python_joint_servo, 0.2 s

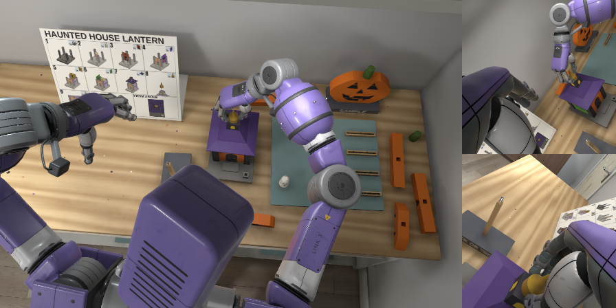R joints 120 22 -82 62 119 -79 -59, 578 -22 238, 0 0 -100, -14 99 0, 21, tips 15 29 124, 24 65 125, 6 65 125, -10 40 64. L joints 147 55 -54 114 109 -108 43, 351 180 501, 0 0 -100, -91 42 0, 96, tips 15 12 123, 21 -106 124, 4 -106 125, -13 -107 122. Torso joints 414. Base. Camera 111 -113 1146, 36 8 -93, 20 -98 0
right.servo_j([2.089, 0.383, -1.436, 1.075, 2.076, -1.374, -1.034])
right.gripper.move(0.021)
right.move_thumb(0.015, 0.029, 0.124)
right.move_index(0.024, 0.065, 0.125)
right.move_middle(0.006, 0.065, 0.125)
right.move_ring(-0.010, 0.040, 0.064)
left.servo_j([2.570, 0.967, -0.935, 1.986, 1.909, -1.886, 0.758])
left.gripper.move(0.096)
left.move_thumb(0.015, 0.012, 0.123)
left.move_index(0.021, -0.106, 0.124)
left.move_middle(0.004, -0.106, 0.125)
left.move_ring(-0.013, -0.107, 0.122)
torso.move(0.414)
base.move(0.000, 0.000, 0.000)

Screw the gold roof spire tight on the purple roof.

right.servo_j([2.090, 0.394, -1.438, 1.097, 2.069, -1.355, -1.002])
right.gripper.move(0.005)
right.move_thumb(0.016, 0.042, 0.120)
right.move_index(0.023, 0.058, 0.123)
right.move_middle(0.006, 0.059, 0.123)
right.move_ring(-0.010, 0.040, 0.061)
